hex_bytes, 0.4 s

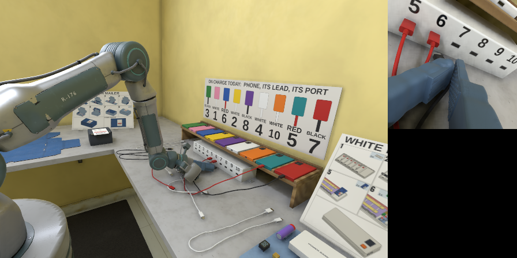R 92 405 773, 89 31 33, 41 -25 -88, 1. Base. Camera 426, 1 28 96, 100 -4 0

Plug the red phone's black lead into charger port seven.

7A28E476F5867658DBFFF800800800
